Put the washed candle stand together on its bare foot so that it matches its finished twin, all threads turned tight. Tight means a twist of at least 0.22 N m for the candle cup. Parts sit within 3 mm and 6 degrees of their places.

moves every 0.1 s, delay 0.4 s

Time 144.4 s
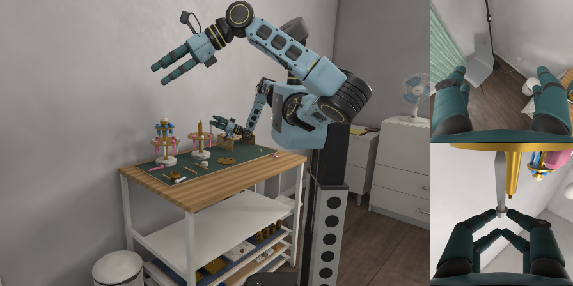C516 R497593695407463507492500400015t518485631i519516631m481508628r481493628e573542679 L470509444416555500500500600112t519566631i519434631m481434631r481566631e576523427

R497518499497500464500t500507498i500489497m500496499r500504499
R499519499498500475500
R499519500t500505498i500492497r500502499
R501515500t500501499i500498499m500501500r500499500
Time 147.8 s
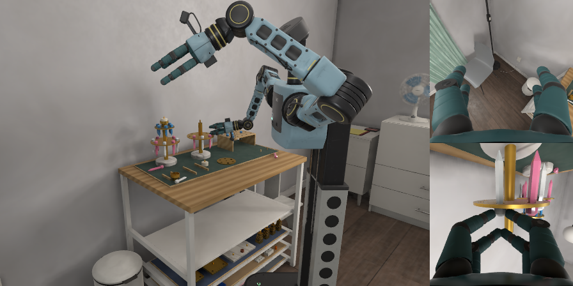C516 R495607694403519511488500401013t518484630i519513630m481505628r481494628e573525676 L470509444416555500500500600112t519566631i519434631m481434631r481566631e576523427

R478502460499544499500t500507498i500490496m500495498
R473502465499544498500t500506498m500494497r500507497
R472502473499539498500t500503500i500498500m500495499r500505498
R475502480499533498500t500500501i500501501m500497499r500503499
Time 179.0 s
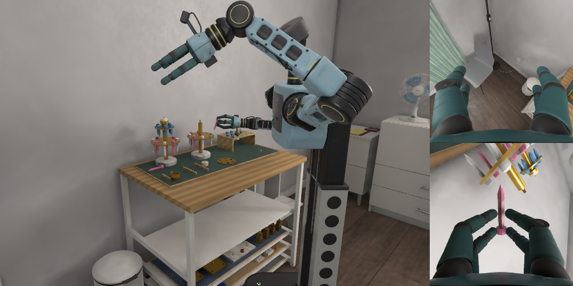C516 R503597710401495488512446417012t518486631i519514631m481515632r481485631e601586658 L471509444416554500500500600112t519566631i519434631m481434631r481566631e576524427

R481498495525485494500r500514495
R490499497515491496500m500487495
R496499498508496498500
Rm500487494
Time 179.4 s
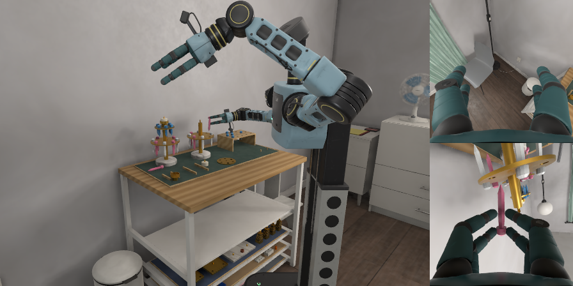C516 R492595708408516463534485407012t518486631i519514631m481515632r481485631e589577669 L470509444416555500500500600112t519566631i519434631m481434631r481566631e576524427

Rr500514494
Rm500486494
hold
Rr500515494
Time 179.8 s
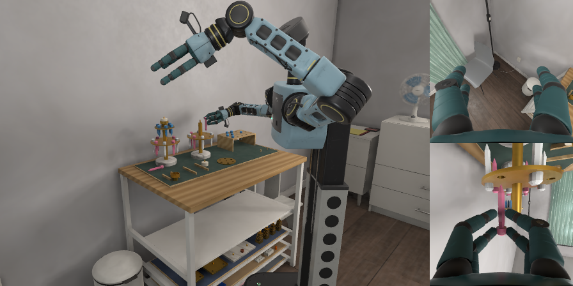C516 R489595707413527458544499410012t518486631i519514631m481515631r481485631e585573672 L470509444416555500500500600112t519566631i519434631m481434631r481566631e576523427

hold
R501499499
R502498499m500485494
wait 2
R501499499
Rm500484494
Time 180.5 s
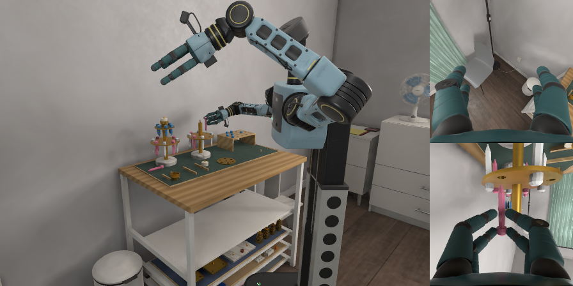C516 R489595706413527458544500410012t518486631i519514631m481515631r481485631e586573672 L470509444416555500500500600112t519566631i519434631m481434631r481566631e576523427

hold
Rr500516494
R501501500
R502506500500500501500
R502512500m500483494
R502518499501500501500
R502519499503500497500r500516493
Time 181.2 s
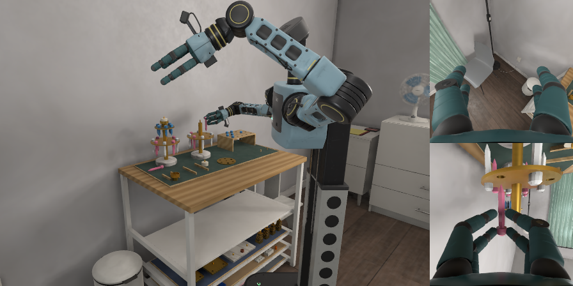C516 R489595706413527458544500410012t518486631i519514631m481515631r481485631e586573671 L470509444416555500500500600112t519566631i519434631m481434631r481566631e576523427

R503517500506500489500m500483493
R503514501511500478500
R504510501516500468500r500517493
R504509501520500460500
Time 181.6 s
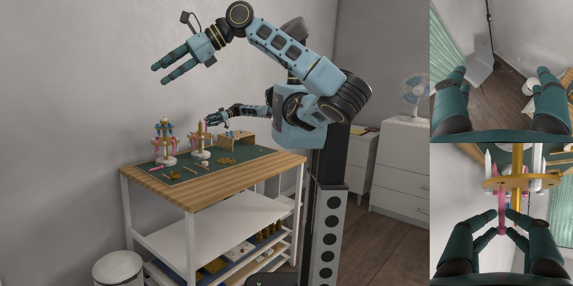C516 R489600706413527458544501410012t518486631i519514631m481515632r481485631e585575671 L470509444416555500500500600112t519566631i519434631m481434631r481566631e576523427

R502508499521499456500m500482493e487456515
R501508499521500457500m500501500r500499500e476466513
R500507499519500462500m500506502r500494502e471473510
R500509501515501471500m500508503r500493503
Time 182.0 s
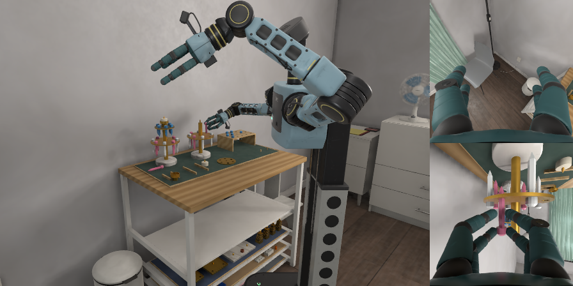C516 R490604707422550462544501410012t518486631i519514631m481512630r481489630e587566674 L470509444416555500500500600112t519566631i519434631m481434631r481566631e576523427

R501513501509500482500r500494502
R501514501505500491500t500489500i500511500m500515501r500485501
R502511500
Ri500510500
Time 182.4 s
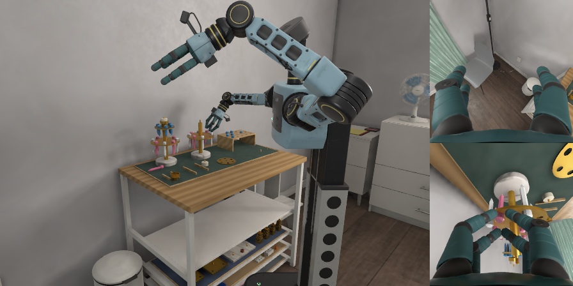C516 R491608707456587478544500410012t518486631i519514631m481510630r481490630e580556678 L470509444416555500500500600112t519566631i519434631m481434631r481566631e576523427

Rm500505500r500495500
hold
hold
hold
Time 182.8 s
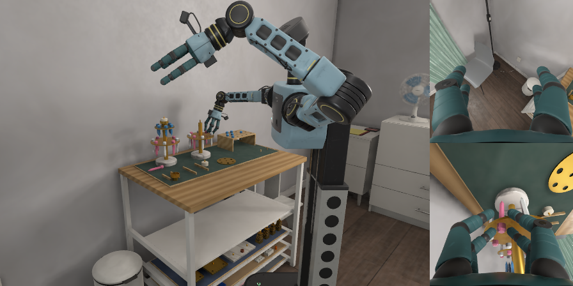C516 R491612707463591482544500410029t518477631i519522631m481522631r481478631e577554678 L470509444416555500500500600112t519566631i519434631m481434631r481566631e576524427

R501499500
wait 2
R502492500
R503484501
R504471501
R503461501
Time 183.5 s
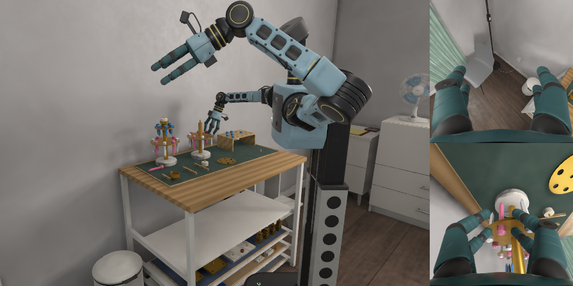C516 R491612707463591482544500410034t518475631i519525631m481525631r481475631e577554678 L470509444416555500500500600112t519566631i519434631m481434631r481566631e576524427

R502459500
R501464499
R501477499
R501487499
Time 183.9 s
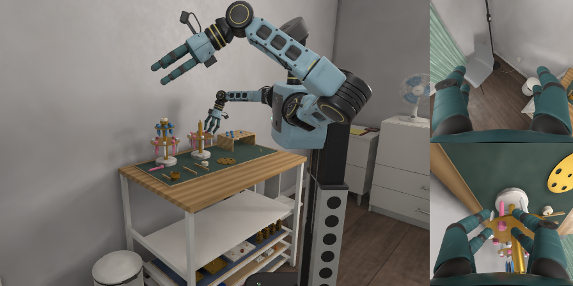C516 R492607708463591482544500410034t518475631i519525631m481525631r481475631e578554678 L470509444416555500500500600112t519566631i519434631m481434631r481566631e576524427

R501495499
hold
hold
hold
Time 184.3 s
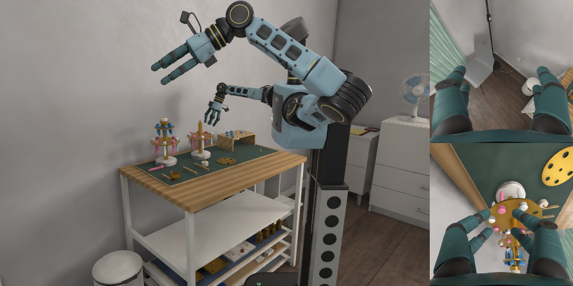C516 R492597708463591482544501410034t518475631i519525631m481525631r481475631e578554678 L470509444416555500500500600112t519566631i519434631m481434631r481566631e576523427

B500500494
B499499484
B498498472
B498498461
B498497451
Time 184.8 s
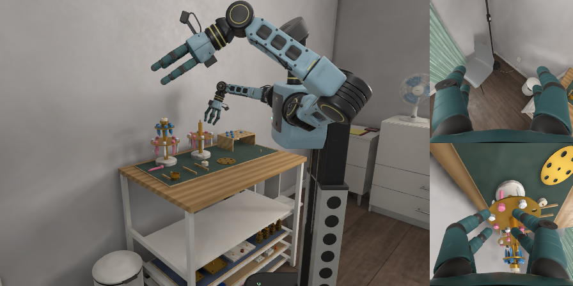C516 R492596708463591482544500410034t518475631i519525631m481525631r481475631e578554678 L470509444416555501501500600112t519566631i519434631m481434631r481566631e576524427

B497497441
B496496433
B496496426
B496496421
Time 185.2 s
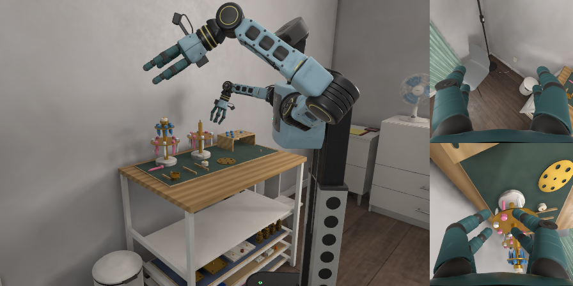C516 R507596716461591485536500407034t518475631i519525631m481525631r481475631e592554680 L462509456417555508509500600112t519566631i519434631m481434631r481566631e564524430

B496496417
B495496416
B495495416
B496496418
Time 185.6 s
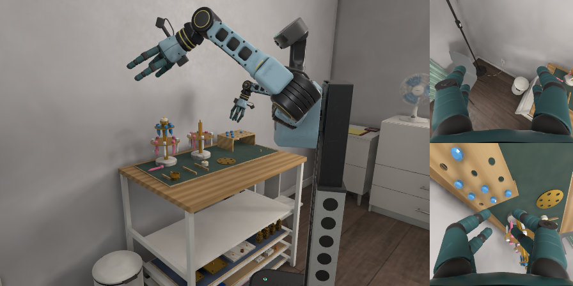C516 R542596731459591493518500402034t518475631i519525631m481525631r481475631e620554679 L448509484420555524528500596112t519566631i519434631m481434631r481566631e541524440

B496496422
B496496428
B496496435
B497497443
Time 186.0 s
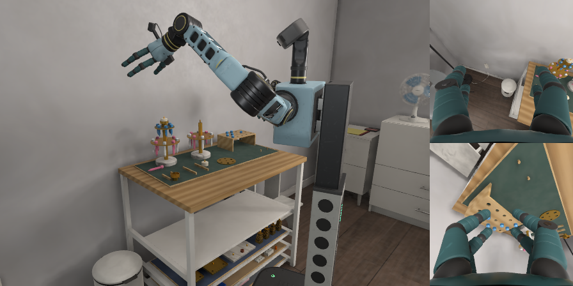C516 R594596740459591504491500400034t518475631i519525631m481525631r481475631e651554670 L437509527429555544553500585112t519566631i519434631m481434631r481566631e518523456

B498498452
B499498463
B499499475
B499499487
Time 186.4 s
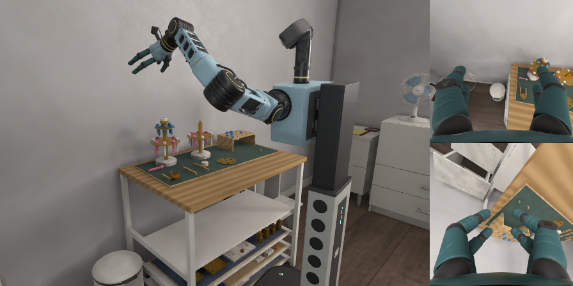C516 R627597738460591511474500403034t518475631i519525631m481525631r481475631e674554658 L437509555437555556566500575112t519566631i519434631m481434631r481566631e503523473

B500500493
B500499489
B501499478
B502498466
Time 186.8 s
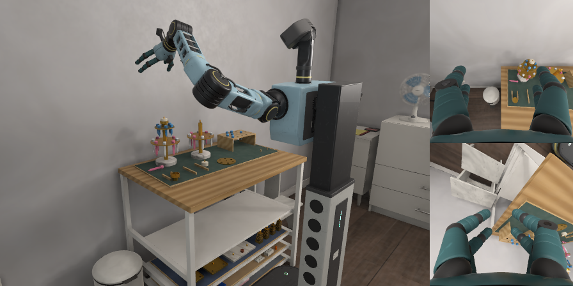C516 R646597735461591515465500406034t518475631i519525631m481525631r481475631e683554652 L438509571443555561573500568112t519566631i519434631m481434631r481566631e498523481

B502497455
B502497445
B503496436
B504496429
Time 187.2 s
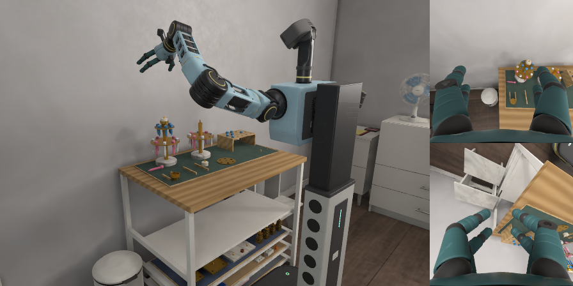C516 R656596732462591517459500409034t518475631i519525631m481525631r481475631e688554647 L439509580447555565577500564112t519566631i519434631m481434631r481566631e494523488

B504496424
B503496420
B503495417
B504495415
